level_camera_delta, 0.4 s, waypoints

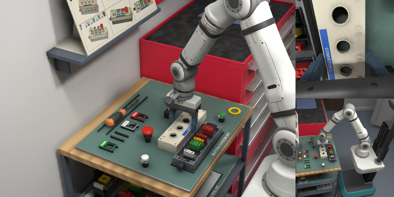R 95 953 1302, 0 100 0, -86 -1 52, 71. Base. Camera 1799, -2 54 84, 100 3 0

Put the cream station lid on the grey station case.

R498463481500500500490
